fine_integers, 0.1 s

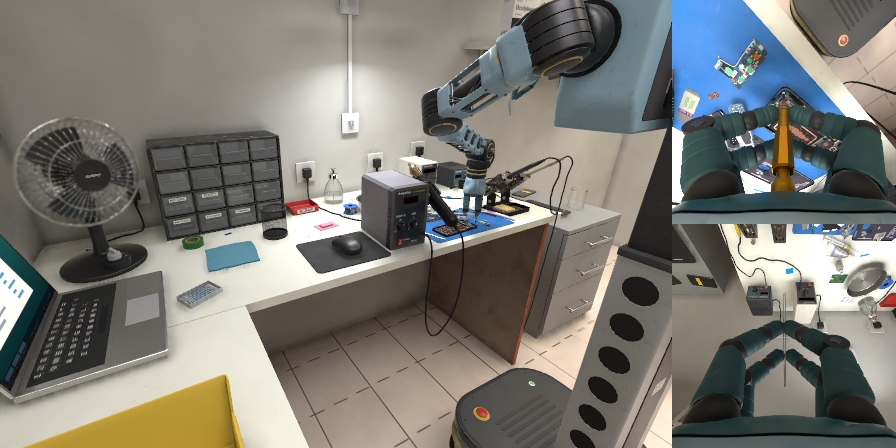R 473 -220 1169, 57 0 -82, 0 100 0, 0, tips 19 -7 130, 19 6 130, -19 9 130, -19 -7 131. L 406 -23 791, 0 0 -100, -67 74 0, 5, tips 19 10 109, 19 -11 109, -19 -6 108, -19 6 108. Base. Camera -331 857 1214, 82 -42 -39, -46 -89 -2
47306,-21965,116896,-35,25324,14,0,1850,-702,13046,1857,620,13042,-1857,855,13049,-1857,-705,13056,40644,-2271,79096,11334,-29296,-16,494,1856,993,10921,1857,-1120,10912,-1857,-603,10821,-1857,597,10787,0,0,0

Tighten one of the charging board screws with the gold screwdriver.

47306,-21975,116895,-38,25324,2,0,1850,-459,12897,1857,311,12927,-1857,446,12875,-1857,-302,12880,40656,-2307,78883,11333,-29295,-15,0,1856,677,10694,2157,-606,10512,-1857,-286,10581,-1857,257,10555,-4,0,-1
